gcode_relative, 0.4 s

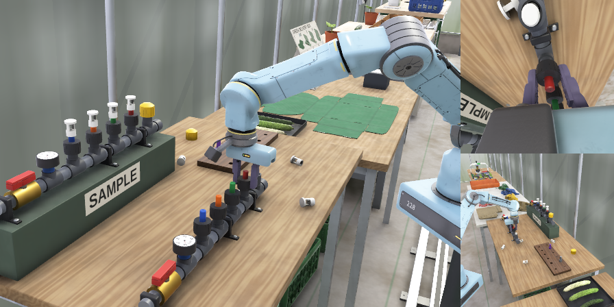R 659 -85 87, 0 0 -100, -65 76 0, 31. Base. Camera 1078 882 571, -35 -86 -37, -93 36 5

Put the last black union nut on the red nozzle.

G91 G1 X-12.8 Y-2.0 Z-0.3 A0.1 B0.0 C-49.9 S25.6
